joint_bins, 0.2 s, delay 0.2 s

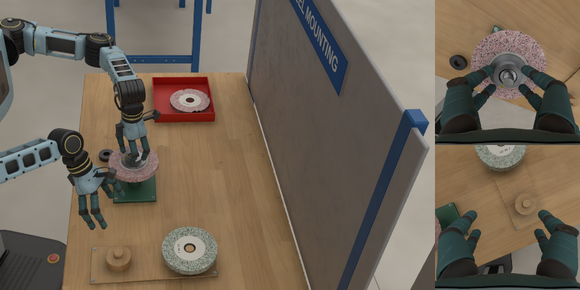R joints 107 55 -108 114 -106 72 -23, 531 -214 147, 43 -4 -90, -8 -100 0, 98, tips 19 -57 131, 19 57 131, -19 57 131, -19 -57 131. L joints 86 13 -79 72 -97 98 14, 527 26 138, 0 0 -100, 71 -70 0, 43, tips 19 30 131, 19 -29 131, -19 -28 131, -19 28 131. Torso joints 707. Base. Camera 917 -1114 1199, -9 76 -65, 98 19 8

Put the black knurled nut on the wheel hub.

128 128 128 128 128 128 128 224 128 128 128 128 128 128 128 128 128 128 128 128 130 160 125 177 140 127 209 120 128 128 128 128 128 128 128 128 128 128 128 128 129 128 128 128
